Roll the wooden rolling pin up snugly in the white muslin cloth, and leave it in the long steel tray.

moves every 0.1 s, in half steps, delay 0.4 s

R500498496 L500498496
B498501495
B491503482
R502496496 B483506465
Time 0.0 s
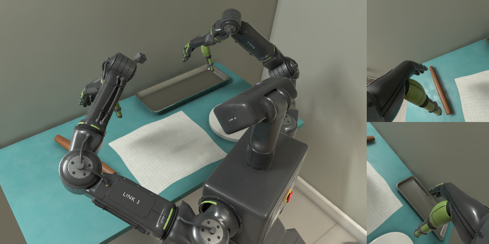C543 R518685533500600500417500555096t515488623i521606624m504606625r487607622l472604602e596685522 L443683461499600500583500445096t515512623i521394624m504394625r487393622l472396602e447661377

B475508450
B469510440
B466512434
B467512433
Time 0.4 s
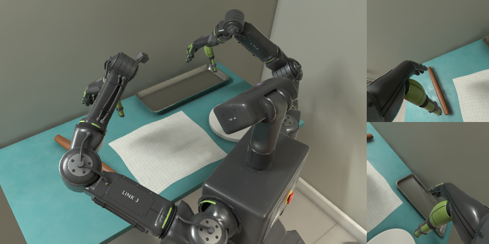C543 R524686532501600499419501558096t515488623i521606624m504606625r487607622l472604602e600685520 L446683464500600499581500442096t515512623i521394624m504394625r487393622l472396602e448661378

B470511437
B474509447
B481507461
B489504478
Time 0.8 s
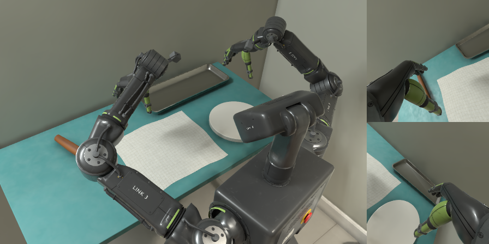C543 R559685524500600500431500572096t515488623i521606624m504606625r487607622l472604602e629685500 L470682470499600500570501428096t515512623i521394624m504394625r487393622l472396602e454661386

hold
hold
hold
hold
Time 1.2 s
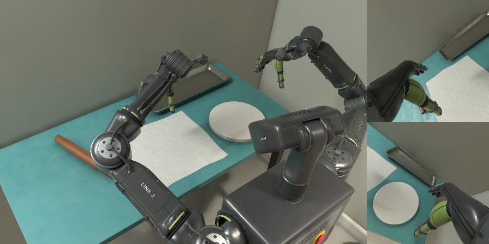C543 R584685513500600500442500581096t515488623i521606624m504606625r487607622l472604602e651685478 L488682473499600500559501419096t515512623i521394624m504394625r487393622l472396602e461662393

hold
hold
hold
hold
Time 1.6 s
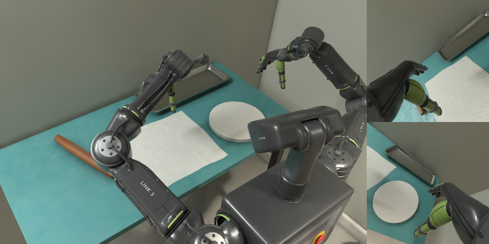C543 R584686514500600500442500581096t515488623i521606624m504606625r487607622l472604602e653685476 L488683474500600500558500419096t515512623i521394624m504394625r487393622l472396602e462661394

hold
hold
R499500494t500510501i500490501m500489500r500489500l500492504 L492500495502494500500t500490501i500510501m500511500r500511500l500508504
R495504491t500512501i500488501m500488500r500488500l500491505 L485506492504488500500t500489501i500512501m500512500r500512500l500509505
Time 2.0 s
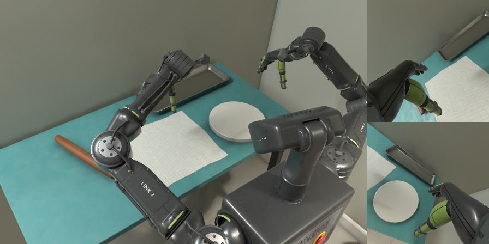C543 R584685513500600500442500581096t515488623i521606624m504606625r487607622l472604602e653685476 L488682473499600500558500419096t515512623i521394624m504394625r487393622l472396602e462661394

R491512489500498500500t500513501i500487500m500488500r500489500 L475514491506478501500t500487501i500513500m500512500r500511500
R487518487500496500500t500512500i500489500m500488500r500488500l501493503 L465518490506470499500t500488500i500511500m500512500r500512500l501507503
R485522484500496500500t500512500i500488500m500488500r500488500l501491503 L459520490508466499500t500496500i500502500m500501500r500507500l501506502
R486524482500496500500t500511500i500488500m500488500r500488500l500490502 L457522490508464501500t500484500i500508501m500504500r500507500l500508502
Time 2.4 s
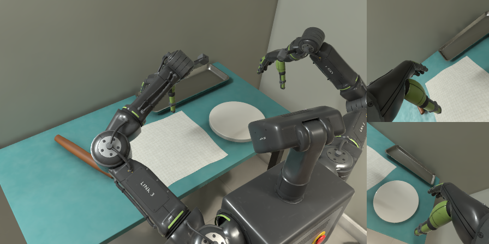C543 R584686513500600500442500581090t515494624i521599626m504600625r488600622l472600605e653685476 L487683473499600501561501421090t515506624i521401626m504400625r488400622l472400605e462662393

R485522484500496500500t500511500i500488500m500488500r500488500l500487501 L457524490508462501500t500496500i500504500m500505500r500504500
R485522484500496500500t500510500i500495500m500493500r500494500l500489500 L457524490508462501500t500487500i500507500m500505500l500503500
R485522484t500503500i500495500m500495500r500495500l500497500 L457524490508462501500t500503500i500500499m500504500
R486522482500496500500t500502500m500497500r500497500l500497500 L457524490508464501500e497496494
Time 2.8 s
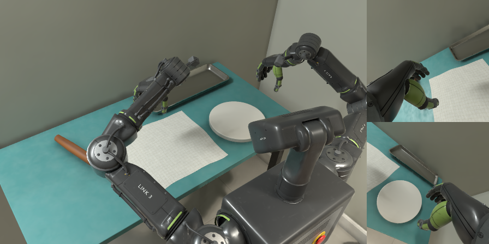C543 R581690511500600500440500580059t515510624i521583625m504584625r488584622l473589609e654686475 L479687472499600506577505436068t515494625i521412626m504410625r488412622l473410609e459664392

R486522482t500502500m500499500r500497500 L457524490508464501500m500501500e497486488
R487522485500496500500t501514497i500493499m500496499 L457522488510462501500e499492494
R485524484t500505499i500497499m500498499 L457522488510462501500e500494498
R485524484500496500500t500498500i500502500m500499500 L457524490508464501500e502496500
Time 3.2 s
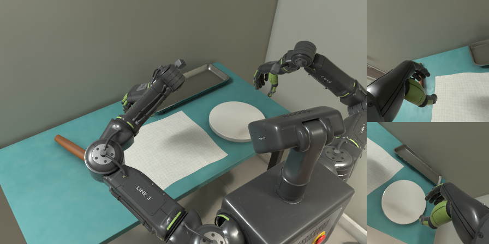C543 R578696508500600500438500579040t515519625i521574625m504574625r488575622l472578610e655688474 L470693471496599511592508460054t515486625i521418625m504416625r488416622l473414609e458667391

R485522484m500501501 L457522492508464499500e504498504
R485522484500496500500 L459524490508462499500e506494505
R486522482 L459522490510462501500e505498507
R486522482500496500500 L459522490508464501500e503508508
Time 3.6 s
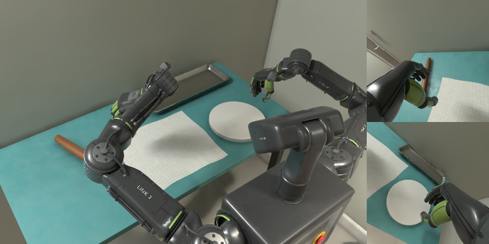C543 R575701505500600500436500577028t516527623i521569625m504571625r488573622l472576610e656689474 L461698469492598517599510488058t515490625i521416625m504417625r488416622l473414609e457665389

R485522484 L457524490508464501500e507502511
R485522484500496502500 L457524492508462501500e509500511
R485524484500496502500 L457522492510462501500e507508513
R485522484502496500500 L459522490508464501500
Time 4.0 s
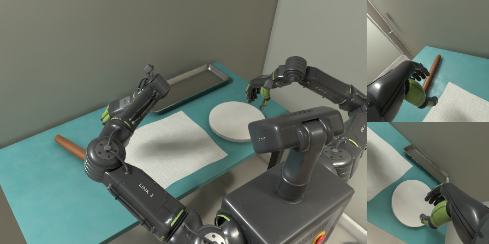C543 R572707502501600500434501575036t515522624i521572625m504572626r488573622l472575610e656690474 L451704468487597520598509516058t515490625i521416625m504417625r488416622l473414609e458664390

R485522484 L457524490508464501500
R486522482500496500500 L457526490508462499500
R485522484 L457524490510462499500
R485522484500496500500 L459524490510464501500
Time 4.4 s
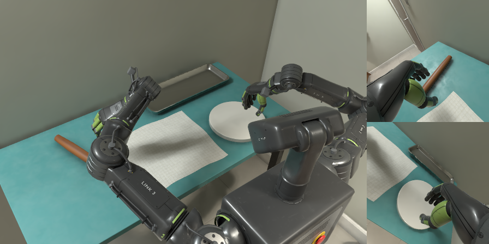C543 R569712499500600500432500573036t515522624i521572625m504572626r488573622l472575610e656691473 L442709466481596522590508543058t515490625i521416625m504417625r488416622l473414609e459665392

R486524482500496500500 L459526492508466501500
R486524482500496500500 L457528492506468501500
R485522484500496500500 L457536490506476501500
R485522484500496500500 L457544490504486500500
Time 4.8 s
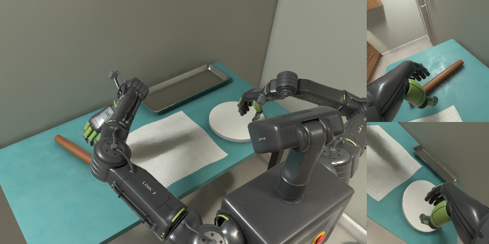C543 R566718497500600500430500571036t515522624i521572625m504572626r488573622l472575610e655693474 L432715465476594522574503567058t515490625i521416625m504417625r488416622l473414609e460670395

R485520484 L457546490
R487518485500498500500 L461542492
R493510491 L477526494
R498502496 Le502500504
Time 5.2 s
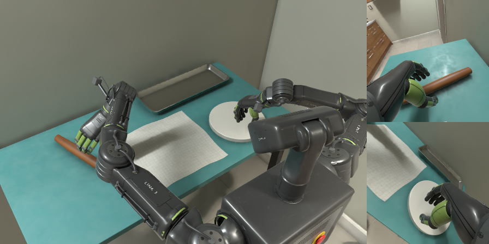C543 R563723494500600500428500569036t515522624i521572625m504572626r488573622l472575610e654694475 L423722463471594521559500581058t515490625i521416625m504417625r488416622l473414609e461676399

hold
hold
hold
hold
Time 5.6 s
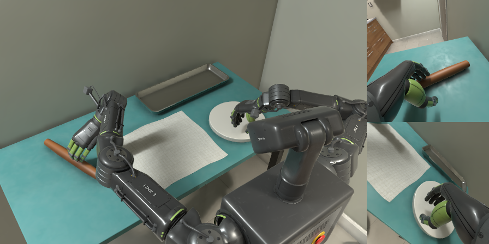C543 R561727492500600500427500568036t515522624i521572625m504572626r488573622l472575610e653696476 L416730462471594521558500581058t515490625i521416625m504417625r488416622l473414609e461682399

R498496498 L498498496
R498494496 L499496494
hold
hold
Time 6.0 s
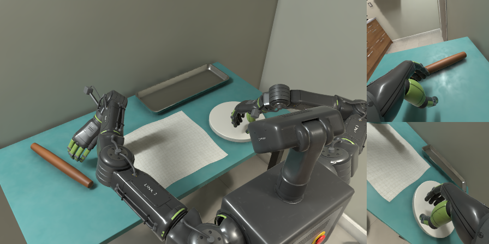C543 R561727492500600500427500568036t515522624i521572625m504572626r488573622l472575610e653696476 L417730462471593521558500581058t515490625i521416625m504417625r488416622l473414609e461681399

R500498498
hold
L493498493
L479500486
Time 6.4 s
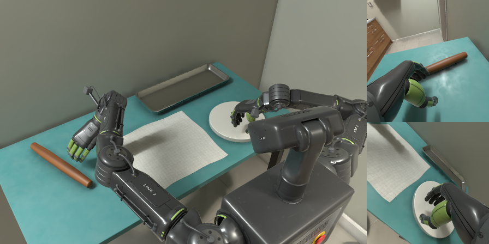C543 R561726492500600500427500568036t515522624i521572625m504572626r488573622l472575610e653696476 L416729462471593521558500581058t515490625i521416625m504417625r488416622l473414609e460681399

L460502474
L445502466500498500500
L436502461
L434502459
L443510464t500498500i500502501m500501500r500503500l500502500
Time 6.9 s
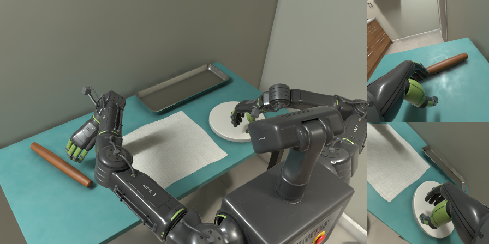C543 R561726492500600500427500568036t515522624i521572625m504572626r488573622l472575610e653696476 L414729461471593521558500581058t515490625i521416625m504417625r488416622l473414609e460681398

L460524474t501486498i500508500m500504499
L478534484t500495500i500503500m500502500r500502500l500502500
L491538493t501484498i500509499m500506499e502516504
L500538496t499506500i500497500m500500501
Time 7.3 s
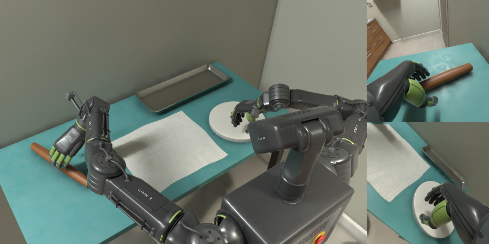C543 R561726492500600500427500568036t515522624i521572625m504572626r488573622l472575610e653696476 L403730455471593520557500582058t515490625i521416625m504417625r488416622l473414609e456682393

L502532498t499508500m500499500
L502522498
L500522500t500504500m500499500
L500520500502500498500
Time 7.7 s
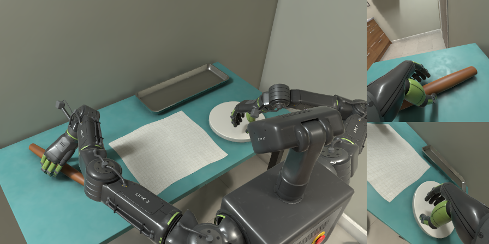C543 R561726492500600500427500568036t515522624i521572625m504572626r488573622l472575610e653696476 L396737450471594520557500582044t516480624i521423625m504420625r488419622l473417609e454685391

L500520500r498498502
Lr497498502
L500514500t500487500i500512500m500512500r498511502l500512500
L500502500
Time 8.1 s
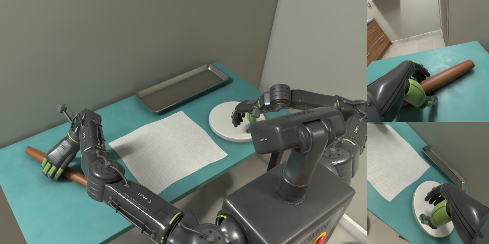C543 R561726492500600500427500568036t515522624i521572625m504572626r488573622l472575610e653696476 L396739450470593519557502582053t515488624i521419625m504419625r490420620l473417609e455687392

L500498502t500489500i500512500m500512500r498511501l500512500
L504500504t501500500i500505500m500501500r499510500l500505500
L504500502t501497499i500502499r499505500
Lt501490498i500504499m500500499r500502500
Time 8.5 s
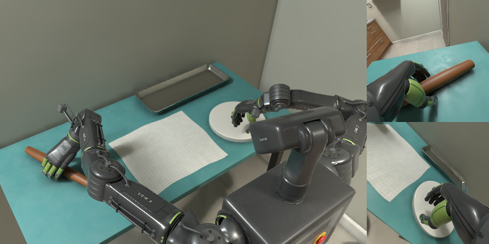C543 R561726492500600500427500568036t515522624i521572625m504572626r488573622l472575610e652696476 L396739450469593519557502582048t515485624i521422625m504422625r489421621l472420609e455687392

Lt501485497i500505498m500502499r500499500
Lt501488497i500507498
Lt501487497i499511498m500505499r499504500l500503500
hold
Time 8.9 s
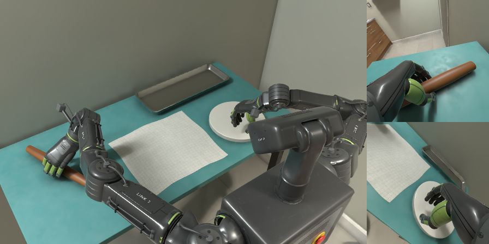C543 R560726492500600500427500568036t515522624i521572625m504572626r488573622l472575610e653696476 L395739450470593519557501582033t515479624i521430626m504431625r488431622l472431609e455686392

Ll500501500
L502498500r500501501l500501500
L502492500502502500500
L502482500502504500500
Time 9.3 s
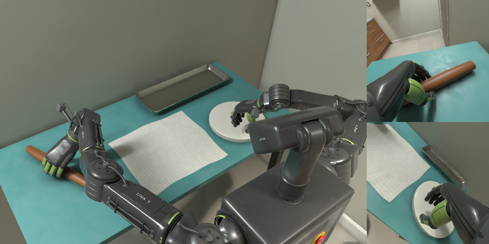C543 R561726492500600500427500568036t515522624i521572625m504572626r488573622l472575610e653696476 L395739450470593520557501582030t515475624i521429625m504431625r488431622l472432609e454686392

L502466498502506500500t500489498i500508498m500502499r500504499
L506454499502510500500t500487497i500509498m500503499l501501500
L520452502500516500500t500491498i500507498m500502499
L536456506500524500500t500489497i500508498
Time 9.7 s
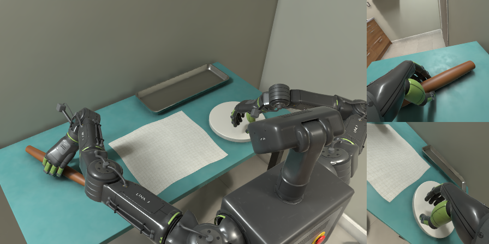C543 R561726492500600500427500568036t515522624i521572625m504572626r488573622l472575610e653696476 L396739450471593520558501582030t515476624i521430626m504432625r487433622l472433609e454686391

L551464509500530500500t500487497e483468464
L563472512500534498500t501485497i500508498l500501500e485472464
L569476515500538498500e487478467
L567480515500538500500m500502500e491480471
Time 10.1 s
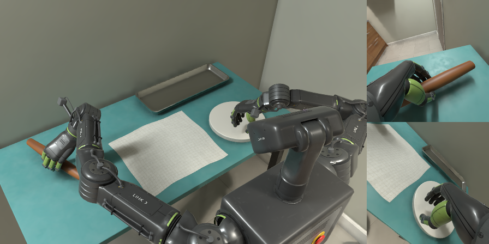C543 R561726492500600500427500568036t515522624i521572625m504572626r488573622l472575610e653696476 L397731451472593523564500577030t515477624i521430626m504432625r487434622l473434609e452681387

L567486513500538500500t500486497i500509498
L567492513500538498500
L567494515500538498500
L565498515500538498500
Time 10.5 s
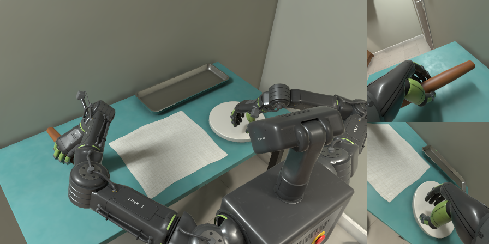C543 R561726492500600500427500568036t515522624i521572625m504572626r488573622l472575610e653696476 L410725454479593529581500559030t515476624i521430625m504432625r487435622l473434609e448676379

L565498515500538498500
L567498513500538500500e497494490
L567500513500538500500e499494494
L567500515500538498500e499496494
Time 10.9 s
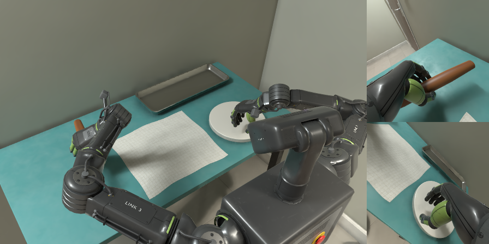C543 R561726492500600500427500568036t515522624i521572625m504572626r488573622l472575610e653696476 L425723458487593534594500534030t515476624i521430625m504432625r487435622l472434609e447673374

L567500515500538498500
L565498515502538500500
L565498515502538500500
L567498515500538498500
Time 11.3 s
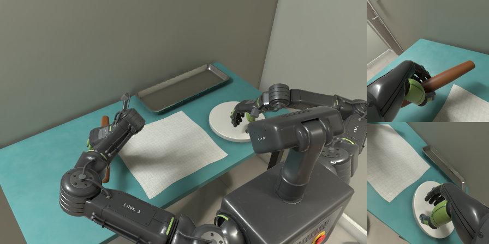C543 R561726492500600500427500568036t515522624i521572625m504572626r488573622l472575610e653696476 L440724461497593536600501506030t515476624i521430625m504432625r487435622l472434609e446673372

L567500515500538498500e503500508
L567500515500538500500e505496511
L567500515500538500500e507498515
L565500515500538500500e505500513
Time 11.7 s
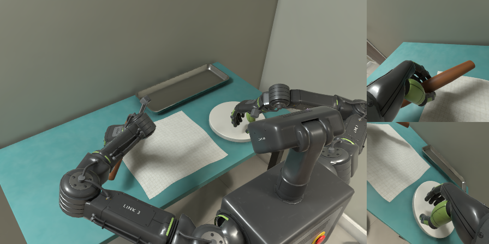C543 R561726492500600500427500568036t515522624i521572625m504572626r488573622l472575610e653696476 L454724465507593535597501477030t515476624i521430625m504432625r487435622l472434609e446673372

L565504515500538498500
L565508515500538498500
L565512515500538500500
L563512514502536500500
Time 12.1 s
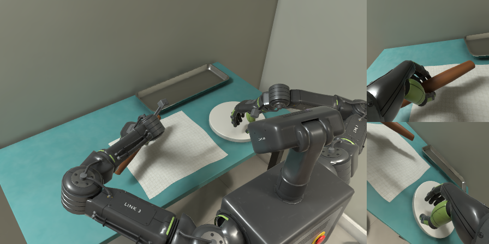C543 R561726492500600500427500568036t515522624i521572625m504572626r488573622l472575610e653696476 L469725469517593531587500451030t515476624i521430625m504432625r487435622l472434609e447673374

L559512514502534498500
L553510513500532498500e510504521
L532506505500520500500
hold
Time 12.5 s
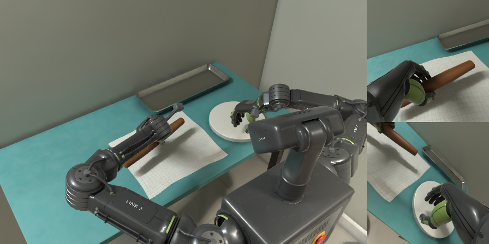C543 R561726492500600500427500568036t515522624i521572625m504572626r488573622l472575610e653696476 L484727472525593525570500428030t515476624i521430625m504432625r487435622l472434609e448675378

Lt499486497m500503499r500502500
L498496498
hold
L500502498
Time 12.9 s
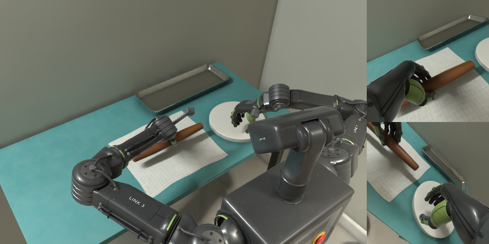C543 R561727492500600500427500568036t515522624i521572625m504572626r488573622l472575610e653696476 L494730475530593519553500415030t515476624i521430625m504432625r487435622l472434609e450676382

L501510494
L501518492
L499524492500498500500
L499526494
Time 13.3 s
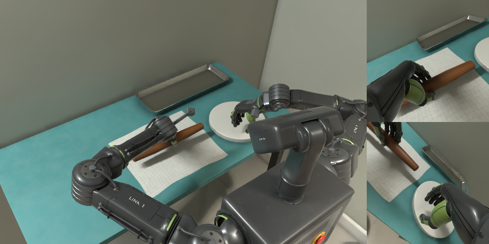C543 R561726492500600500427500568036t515522624i521572625m504572626r488573622l472575610e653696476 L494730475531593519553500415030t514477624i521431625m504432625r487434623l472434609e450676382

L501524494
L500518496
L500514496t500489498i500506499m501502499
L500508496t500496500i500502500m500501500r500501500
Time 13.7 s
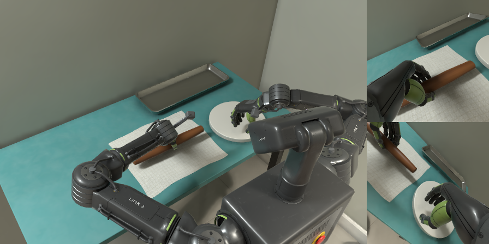C543 R561726492500600500427500568036t515522624i521572625m504572626r488573622l472575610e653696476 L494734475530593519553500415030t514477624i521431625m504432625r487434623l472434609e449679382

L500502496t500501500i500499500m500499500r500499500l500499500
Lt500503500i500497500m500496500r500496500l500496500
Lt500504500i500495500m500494500r500494500l500494500
Lt500508500i500492500m500490500r500483500l500487500
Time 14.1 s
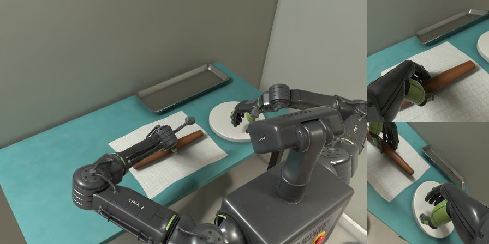C543 R561726492500600500427500568036t515522624i521572625m504572626r488573622l472575610e653696476 L494739474530593519553500415030t514477624i521431625m504432625r487435622l472434609e449682382

Lt500506500m500493500r500483500l500488500
Lt500503500r500485499
Lr500492499
hold
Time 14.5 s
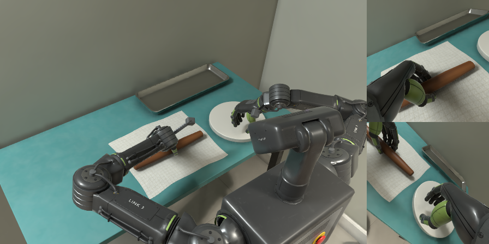C543 R561726492500600500427500568036t515522624i521572625m504572626r488573622l472575610e653696476 L495739474530593519553500415038t514481625i521427626m504428625r487433622l473430609e449682382

Lt501499500r500499500
Lr500501501
Lr500502501
Lr500503501
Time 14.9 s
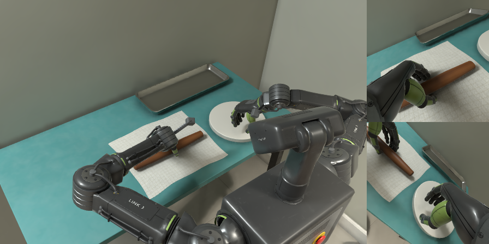C543 R561726492500600500427500568036t515522624i521572625m504572626r488573622l472575610e653696476 L495739474530593519553500415050t514486625i521421626m504421625r488416621l472419610e449682382

Lr499503500
L500498498r499504500
L500492498r499504500
L500482498r500504500
L500466498e500478496
L499456494t500495500i500505500m500505500r500505500l500504500e501472494
L496458480498502504500r500505500e497468486
R498498496 L492464463495504510500t500495500i500505500m500505500r500505500l500504500
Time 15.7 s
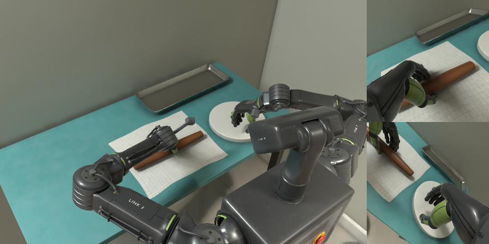C543 R561726492500600500427500568036t515522624i521572625m504572626r488573622l472575610e653696476 L495739474530593519553500415049t515485625i521421626m504421625r487419621l473418610e449682382

R487500489 L486478438490506517500t500497500m500501500l500504500
R472502479 L480490418488510523500t500492498i500504499m500502499
R451506463 L477500403485510527500t500497500i500502500m500501500
R433510451 L478504401485510527500t500501500i500500501
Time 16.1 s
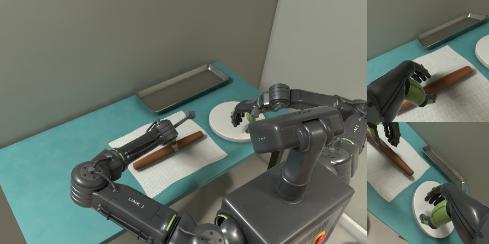C543 R561726492500600500427500568036t515522624i521572625m504572626r488573622l472575610e653696476 L494731473529594518553500415041t515482625i521425626m504425625r487425621l473422610e449676380

R421514444 L483512410488510523500i500499501e492480455
R419516442 L487520424488508519500i500499500e493490465
R425518444e401518526 L495530447493506513500e496508483
R435520449502498502500 L503536468495504508500e494516497
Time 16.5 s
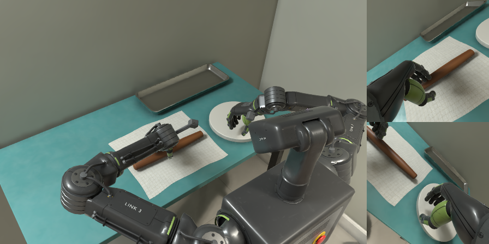C543 R555727488500600500427500568036t515522624i521572625m504572626r488573622l472575610e646698479 L490729456515598509548501412032t515475624i521429625m504428625r487427621l472425610e446671371

R450526459 L506524484e496512502
R467530469500500500500 Le500504502
R484518482
hold
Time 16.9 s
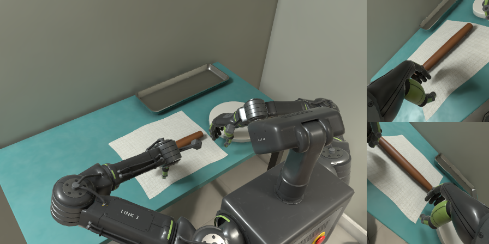C543 R538731476501600500427501568036t515522624i521572625m504572626r488573622l472575610e624703487 L487734440501600501543501410035t515478624i521428626m504428625r487427621l472425610e444669363

R502498498
hold
hold
hold
